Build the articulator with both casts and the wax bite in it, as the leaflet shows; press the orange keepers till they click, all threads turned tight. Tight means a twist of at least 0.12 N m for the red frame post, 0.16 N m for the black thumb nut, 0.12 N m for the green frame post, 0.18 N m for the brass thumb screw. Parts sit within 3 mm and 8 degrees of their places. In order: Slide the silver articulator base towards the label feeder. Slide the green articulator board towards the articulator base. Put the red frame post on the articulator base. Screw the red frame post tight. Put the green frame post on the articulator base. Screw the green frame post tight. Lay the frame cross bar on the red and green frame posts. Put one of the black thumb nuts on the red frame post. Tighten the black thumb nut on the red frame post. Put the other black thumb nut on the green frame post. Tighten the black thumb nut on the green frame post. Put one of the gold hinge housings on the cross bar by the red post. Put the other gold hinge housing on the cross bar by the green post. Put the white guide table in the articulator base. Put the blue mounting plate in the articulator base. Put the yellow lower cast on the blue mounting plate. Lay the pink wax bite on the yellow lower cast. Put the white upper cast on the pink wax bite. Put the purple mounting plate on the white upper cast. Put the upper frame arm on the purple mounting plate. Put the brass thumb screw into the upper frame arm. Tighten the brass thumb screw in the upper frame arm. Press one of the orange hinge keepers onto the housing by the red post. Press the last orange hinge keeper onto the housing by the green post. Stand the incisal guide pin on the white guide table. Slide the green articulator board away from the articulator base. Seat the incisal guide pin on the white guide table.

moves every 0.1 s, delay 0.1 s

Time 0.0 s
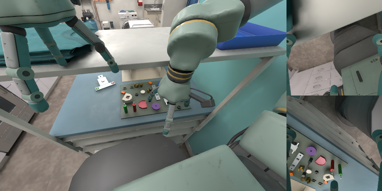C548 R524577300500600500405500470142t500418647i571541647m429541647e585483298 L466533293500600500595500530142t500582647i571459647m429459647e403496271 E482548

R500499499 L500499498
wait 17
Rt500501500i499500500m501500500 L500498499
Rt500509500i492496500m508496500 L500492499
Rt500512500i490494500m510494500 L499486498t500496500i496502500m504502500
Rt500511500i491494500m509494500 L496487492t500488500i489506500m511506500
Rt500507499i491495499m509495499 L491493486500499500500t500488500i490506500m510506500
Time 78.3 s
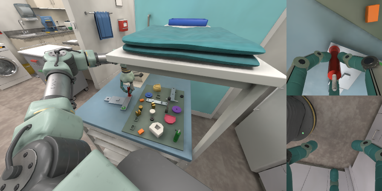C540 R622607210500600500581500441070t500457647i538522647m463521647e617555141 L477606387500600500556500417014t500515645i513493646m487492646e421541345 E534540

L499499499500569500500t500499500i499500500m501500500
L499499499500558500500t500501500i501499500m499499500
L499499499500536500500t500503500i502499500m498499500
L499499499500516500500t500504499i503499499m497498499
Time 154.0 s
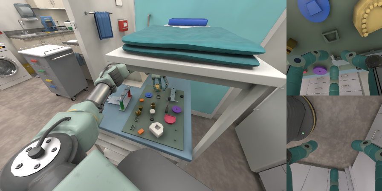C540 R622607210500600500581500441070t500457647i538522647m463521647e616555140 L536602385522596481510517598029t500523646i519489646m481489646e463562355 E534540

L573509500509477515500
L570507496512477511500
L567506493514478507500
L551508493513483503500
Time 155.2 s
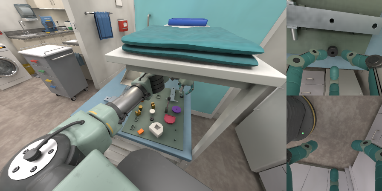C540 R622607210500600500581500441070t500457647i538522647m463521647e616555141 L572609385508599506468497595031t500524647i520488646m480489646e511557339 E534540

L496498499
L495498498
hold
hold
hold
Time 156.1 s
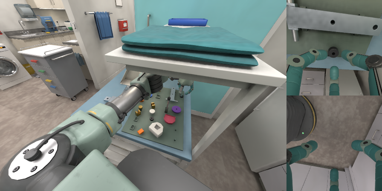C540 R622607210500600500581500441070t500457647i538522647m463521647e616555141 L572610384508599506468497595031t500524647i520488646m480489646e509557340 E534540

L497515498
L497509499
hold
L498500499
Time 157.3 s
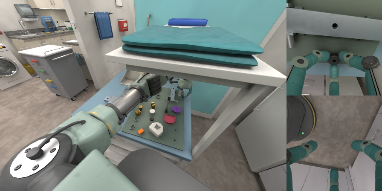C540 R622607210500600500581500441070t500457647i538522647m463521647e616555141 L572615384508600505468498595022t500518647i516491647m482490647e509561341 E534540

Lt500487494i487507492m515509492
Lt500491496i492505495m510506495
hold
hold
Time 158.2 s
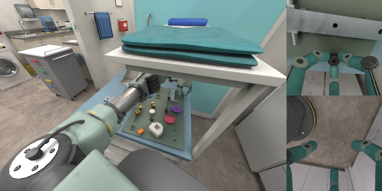C540 R622607210500600500581500441070t500457647i538522647m463521647e616555141 L569611384511599502465502594019t500516647i515491646m484491646e507560341 E534540

L432475506479476485500i490506495m511507494
L422476506481473487500t500490495i489507494m512508493
L419477504484472490500t500489495i488507494m514508493
L419478502489471494500
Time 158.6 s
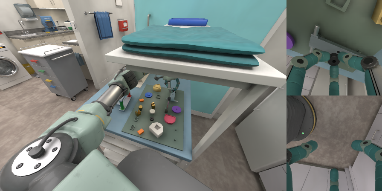C540 R622607210500600500581500441070t500457647i538522647m463521647e616555140 L549603386528595486444528578018t500516646i515491646m484491646e481563352 E534540

L419480501492471497500
L420481501496471501500
L420481501498471505500
L421480500500470509500
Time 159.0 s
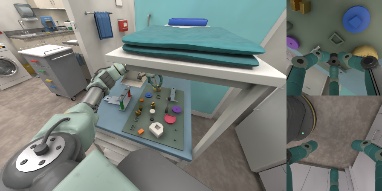C540 R622607210500600500581500441070t500457647i538522647m463521647e616555140 L523597387536593490422535552018t500516646i515491646m485491646e452567354 E534540

L421480499502470512500
L422479497503469516500
L424479496504470519500
L432479493503472521500e468464487
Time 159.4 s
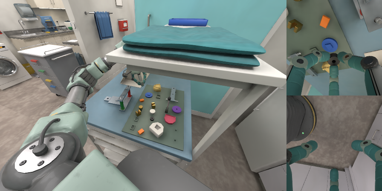C540 R622607210500600500581500441070t500457647i538522647m463521647e617555140 L496590388523597503405522522018t500516646i515491646m485490646e431563350 E534540

L443482492503476521500e477462490
L462494492502483516500e486471493
L480506494501489511500e493485496
L493511496t500491496i489506495m511508494e497495498
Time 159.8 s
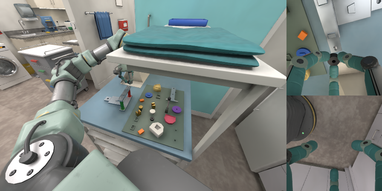C540 R622608211500600500581500441070t500457647i538522647m463521647e617555141 L478586386500600510400501496018t500516646i515491646m485490646e421552346 E534540

Lt500493497i491505496m509507496
hold
Lm509507495
Li492505496
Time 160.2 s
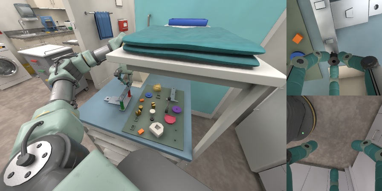C540 R622607210500600500581500441070t500457647i538522647m463521647e617555141 L477589385497599510400497493019t500516647i515491646m484491647e420550346 E534540

hold
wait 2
L501499500
L502499500
hold
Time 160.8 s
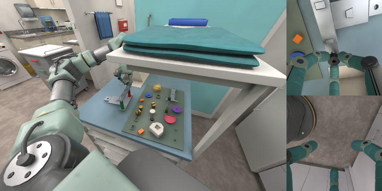C540 R622607210500600500581500441070t500457647i538522647m463521647e617555141 L477589385497599510400497493019t500516647i515491646m484491646e420550346 E534540

hold
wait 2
L498499499
L498501498
L498503498
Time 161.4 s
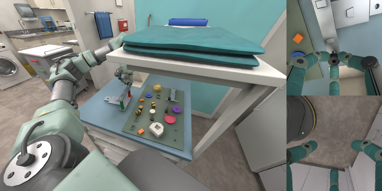C540 R622607210500600500581500441070t500457647i538522647m463521647e617555141 L477589385497599510400497493019t500516647i515491646m484491646e421550346 E534540

L498504499
L499505499
L499505499
L499505499i492506496m510506495
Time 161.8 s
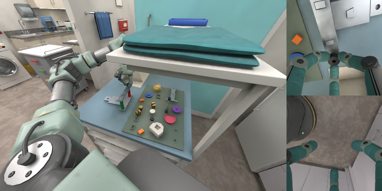C540 R622607210500600500581500441070t500457647i538522647m463521647e617555141 L477591385497599509400497493019t500516647i515491646m484491646e420551346 E534540

L499505499
hold
hold
Lt500491496i491506495m511507494
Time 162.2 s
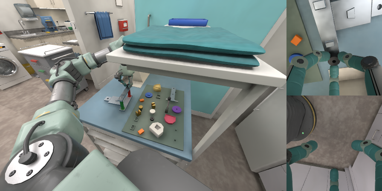C540 R622607210500600500581500441070t500457647i538522647m463521647e617555141 L477592385497599510400497493018t500516647i515492646m484491646e420552346 E534540

Lt499490495i489507494m513507493
Lt499489495i488507494m514508493
hold
L500501499500502500500
L499501499500507500500
L499501499500513500500
L499501500500519500500
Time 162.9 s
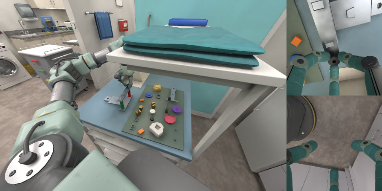C540 R622607211500600500581500441070t500457647i538522647m463521647e617555141 L477592385497599510400497497018t500516646i514491646m484491646e420552346 E534540

L499501500500522500500
L499501499500524500500
L499501499500525500500
L499501499500525500500
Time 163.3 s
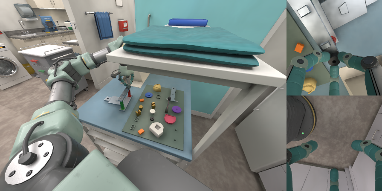C540 R622607211500600500581500441070t500457647i538522647m463521647e617555141 L477592385500599510402497522018t500516646i514491646m484491646e418552345 E534540

L499501500500524500500
L499501499500520500500
L500501499500515500500
L500501499500509500500
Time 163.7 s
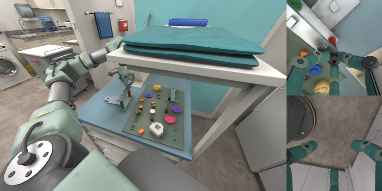C540 R622607211500600500581500441070t500457647i538522647m463521647e617555141 L477592385503599510411498546018t500516646i514491646m484491646e417552344 E534540

hold
hold
hold
L500499499500500500500t499489495i489508494
hold
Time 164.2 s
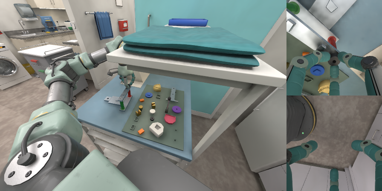C540 R622607211500600500581500441070t500457647i538522647m463521647e617555141 L477592385503599510414497551018t500516646i514491646m484491646e417552344 E534540

hold
hold
L499499499
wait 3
Lt499491496i491507495m512506494
Lt500497498i497503498m505502498
Lt500501500i501500500m499500500
Lt500502500i502499500m498499500
Lt500503500i502498500m497498500
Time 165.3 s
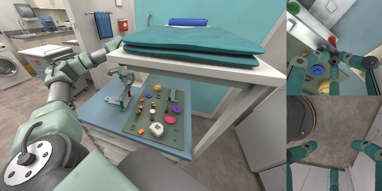C540 R622607210500600500581500441070t500457647i538522647m463521647e617555141 L477592385503599510414497551021t500518647i516491646m483491647e417552344 E534540

Lt500504500i503498500m497498500
Lt500505500i504498500m497498500
hold
Li504498501
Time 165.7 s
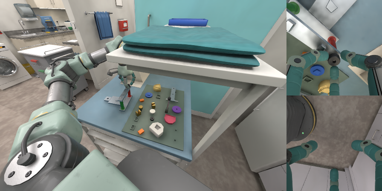C540 R622607210500600500581500441070t500457647i538522647m463521647e617555141 L477592385503599510414497551029t500523647i518489646m480489646e417552344 E534540

hold
Li504498502
hold
Li504498502
Li505498502
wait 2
L500499499497500501500t500499499i501500500m502501499
L500499499493501502500t500495498i495503498m506503498
L501498500491501503500t500491497i490506496m511506496
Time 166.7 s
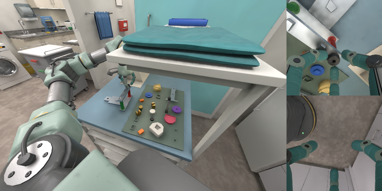C540 R622607210500600500581500441070t500457647i538522647m463521647e617555141 L477592385503600509414498551030t500524646i519489646m479488646e417551344 E534540

L501496500492501502500t500490496i488507494m512507494
hold
Lt500496499i495503498m506503498
Lm505502498
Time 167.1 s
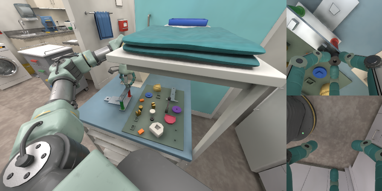C540 R622607210500600500581500441070t500457647i538522647m463521647e617555140 L477592385500600500414500552019t500518644i514492644m484491644e421550346 E534540

L499497499500500500500
Lt500497499i495502498m505502498
Lt500498500i497501499m503502499
L499495499500498500500t500499500i499500500m501501500
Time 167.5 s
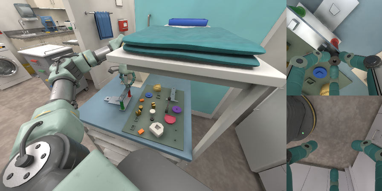C540 R622607210500600500581500441070t500457647i538522647m463521647e617555140 L477592385500600500414500552020t500518645i515492645m484491645e421550346 E534540

L499489499500495500500t500501500
L499488500500483500500t500500499m501501499
L499491500500464500500i500500499m501501500
L499496500500448500500t500502501i504498501m497498501
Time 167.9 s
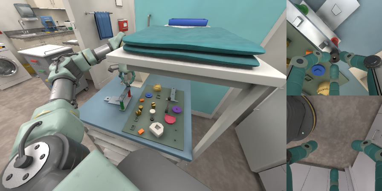C540 R622607210500600500581500441070t500457647i538522647m463521647e617555141 L477589385500600500409500542019t500519645i514492645m484491645e421549346 E534540

L499498499500441500500
L499499499500456500500
hold
hold
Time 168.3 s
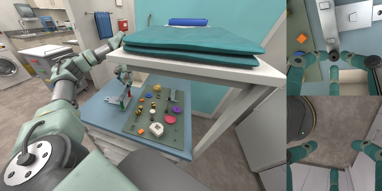C540 R622607210500600500581500441070t500457647i538522647m463521647e617555141 L477589385500600500401500485025t500520646i518490646m482490646e422551346 E534540

hold
hold
L500499499500478500500e502500501
L500499499500455500500
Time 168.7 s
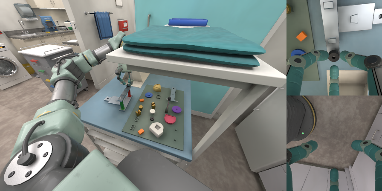C540 R622607210500600500581500441070t500457647i538522647m463521647e617555141 L477589385500600500402500482026t500521646i518490646m482489646e422551347 E534540

L500499499500437500500
L500499500500432500500
L499499500500430500500
L499500500500433500500
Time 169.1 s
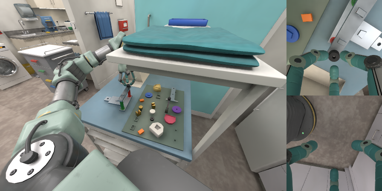C540 R622607210500600500581500441070t500457647i538522647m463521647e617555141 L477589385500600500436500424026t500521646i518490646m482489646e422553347 E534540

L499505499500447500500
L499511499500464500500
L499511499500481500500
hold
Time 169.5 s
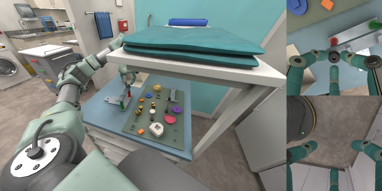C540 R622607210500600500581500441070t500457647i538522647m463521647e617555141 L477591386500600500489500401026t500521646i518490646m482489646e424558348 E534540

hold
Lt500497500i497502500m503501500
Lt500496500m503502500
Lt500496500i496502500m503502500
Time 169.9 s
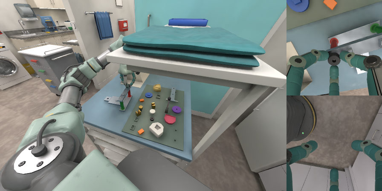C540 R622607210500600500581500441070t500457647i538522647m463521647e617555141 L477593385500600500493500400023t500519646i517490646m483490646e424561348 E534540

Lt500499500i499501500m500501500
Lt500497498i495503497m504502498
Lt500493497i491506495m508504496
Lt500493497i491506495m508505496
Li492505496m507504497
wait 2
L500498499501523500500
L500498499501546500500e495486499
